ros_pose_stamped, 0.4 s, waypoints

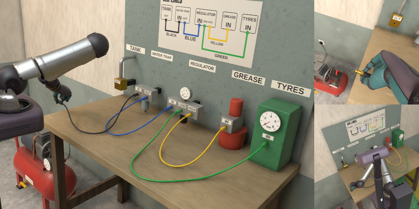R 386 318 70, -3 41 -91, 100 8 0, 4, tips 16 33 124, 16 59 125, 7 44 64, -10 41 57, -21 41 51. Base. Camera -236 -1184 684, 61 70 -36, 77 -64 6
pose: {position: {x: 0.3859, y: 0.3183, z: 0.0697}, orientation: {x: -0.664, y: -0.718, z: -0.143, w: 0.156}}
gripper: {position: 0.0038}
thumb: {thumb_x: 0.0161, thumb_y: 0.0325, thumb_z: 0.1244}
index: {index_x: 0.0159, index_y: 0.0586, index_z: 0.1252}
middle: {middle_x: 0.0067, middle_y: 0.0439, middle_z: 0.0636}
ring: {ring_x: -0.0095, ring_y: 0.0407, ring_z: 0.0568}
little: {little_x: -0.0215, little_y: 0.0411, little_z: 0.0514}
base: {forward: 0.0000, left: 0.0000, turn_left: 0.000}

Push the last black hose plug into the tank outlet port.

pose: {position: {x: 0.4626, y: 0.3000, z: 0.0880}, orientation: {x: -0.836, y: -0.512, z: -0.169, w: 0.105}}
gripper: {position: 0.0000}
thumb: {thumb_x: 0.0183, thumb_y: 0.0528, thumb_z: 0.1177}
index: {index_x: 0.0194, index_y: 0.0396, index_z: 0.1177}
middle: {middle_x: 0.0067, middle_y: 0.0444, middle_z: 0.0635}
ring: {ring_x: -0.0106, ring_y: 0.0422, ring_z: 0.0559}
little: {little_x: -0.0211, little_y: 0.0410, little_z: 0.0512}
base: {forward: -0.0002, left: 0.0000, turn_left: 0.000}
